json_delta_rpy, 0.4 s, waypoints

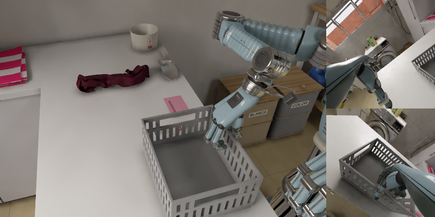R 454 -76 942, -37 1 -93, 93 0 -37, 35, tips 17 63 127, 25 114 127, 7 115 127, -9 63 71, -20 60 63. L 495 245 1175, 0 0 -100, -100 0 0, 108, tips 16 -23 126, 25 -155 127, 6 -155 127, -11 -156 122, -28 -156 103. Camera 804 397 1523, -23 -73 -64, -96 30 0

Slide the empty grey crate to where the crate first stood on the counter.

{"right": {"position": {"x": 27.7, "y": -0.2, "z": -14.4}, "rotation": {"roll": -0.2, "pitch": -1.3, "yaw": 0.1}, "grip": 0.23, "thumb": {"thumb_x": 0.1, "thumb_y": -0.2, "thumb_z": -0.1}, "index": {"index_x": 0.1, "index_y": -0.5, "index_z": -0.2}, "middle": {"middle_x": 0.0, "middle_y": 0.4, "middle_z": -0.1}, "ring": {"ring_x": -0.1, "ring_y": 0.0, "ring_z": -0.1}, "little": {"little_x": 0.7, "little_y": 0.1, "little_z": 0.2}}, "left": {"position": {"x": -0.4, "y": 0.2, "z": 0.0}}}
